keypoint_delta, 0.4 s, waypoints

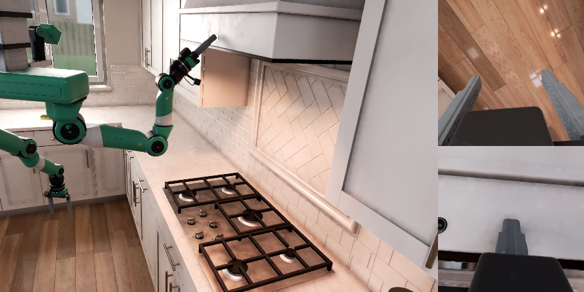R -20 42 1235, 68 -67 30, 41 0 -91, 0. L -768 964 1421, 0 100 0, 100 0 -6, 80. Base. Camera 1842, 2 35 93, 100 -7 0

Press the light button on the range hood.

R504500503499500503503500495 L500500500 B500500500
